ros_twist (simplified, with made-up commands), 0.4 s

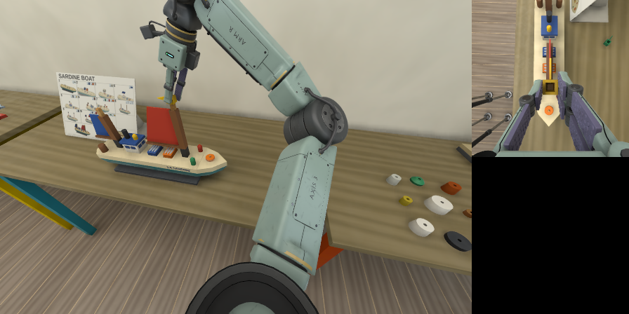R 654 294 1128, 0 41 -91, 100 1 0, 21. Base. Head 12 44. Camera 236 17 1333, 70 15 -70, 21 -98 0

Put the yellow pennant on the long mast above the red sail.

twist: {linear: {x: -0.004, y: -0.001, z: -0.022}, angular: {x: 0.00, y: 0.00, z: 0.00}}
gripper: {position: 0.001}
cmd_vel: {linear: {x: 0.000, y: 0.000}, angular: {z: 0.000}}
head: {pan: 0.00, tilt: 0.00}
